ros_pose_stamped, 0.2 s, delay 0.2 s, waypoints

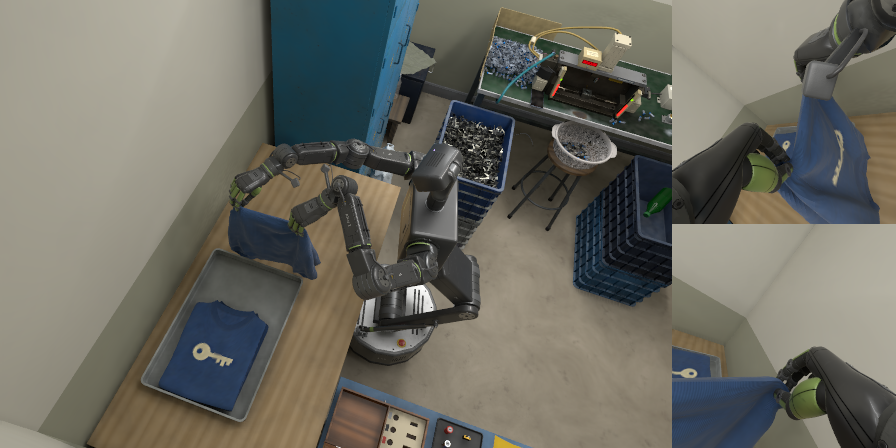R 679 160 1222, 37 38 -85, 59 61 53, 1, tips 18 43 122, 25 61 127, 4 58 127, -13 50 121, -28 52 110. L 472 200 1223, 14 8 -99, -86 -48 -16, 0, tips 17 -47 122, 17 -60 126, 4 -55 125, -13 -51 121, -27 -52 109. Base. Camera 352 980 2490, 0 -54 -84, -98 -15 9
right_pose: {position: {x: 0.6788, y: 0.1603, z: 1.2219}, orientation: {x: 0.359, y: 0.891, z: 0.256, w: 0.104}}
right_gripper: {position: 0.0013}
right_thumb: {thumb_x: 0.0176, thumb_y: 0.0433, thumb_z: 0.1224}
right_index: {index_x: 0.0246, index_y: 0.0609, index_z: 0.1266}
right_middle: {middle_x: 0.0043, middle_y: 0.0583, middle_z: 0.1269}
right_ring: {ring_x: -0.0128, ring_y: 0.0499, ring_z: 0.1214}
right_little: {little_x: -0.0279, little_y: 0.0524, little_z: 0.1096}
left_pose: {position: {x: 0.4725, y: 0.1996, z: 1.2230}, orientation: {x: -0.861, y: 0.503, z: -0.040, w: 0.068}}
left_gripper: {position: 0.0000}
left_thumb: {thumb_x: 0.0170, thumb_y: -0.0465, thumb_z: 0.1221}
left_index: {index_x: 0.0166, index_y: -0.0603, index_z: 0.1262}
left_middle: {middle_x: 0.0043, middle_y: -0.0554, middle_z: 0.1251}
left_ring: {ring_x: -0.0128, ring_y: -0.0507, ring_z: 0.1214}
left_little: {little_x: -0.0274, little_y: -0.0524, little_z: 0.1094}
base: {forward: 0.0000, left: 0.0000, turn_left: 0.000}

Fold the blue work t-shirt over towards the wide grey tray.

right_pose: {position: {x: 0.6788, y: 0.1603, z: 1.2239}, orientation: {x: 0.362, y: 0.890, z: 0.256, w: 0.105}}
right_gripper: {position: 0.0000}
right_thumb: {thumb_x: 0.0193, thumb_y: 0.0694, thumb_z: 0.1089}
right_index: {index_x: 0.0201, index_y: 0.0398, index_z: 0.1173}
right_middle: {middle_x: 0.0041, middle_y: 0.0454, middle_z: 0.1207}
right_ring: {ring_x: -0.0127, ring_y: 0.0507, ring_z: 0.1214}
right_little: {little_x: -0.0277, little_y: 0.0533, little_z: 0.1096}
left_pose: {position: {x: 0.4705, y: 0.1993, z: 1.2230}, orientation: {x: -0.861, y: 0.503, z: -0.041, w: 0.067}}
left_thumb: {thumb_x: 0.0189, thumb_y: -0.0705, thumb_z: 0.1085}
left_index: {index_x: 0.0195, index_y: -0.0384, index_z: 0.1176}
left_middle: {middle_x: 0.0045, middle_y: -0.0475, middle_z: 0.1211}
left_ring: {ring_x: -0.0128, ring_y: -0.0506, ring_z: 0.1214}
left_little: {little_x: -0.0273, little_y: -0.0524, little_z: 0.1094}
base: {forward: 0.0004, left: 0.0010, turn_left: 0.000}
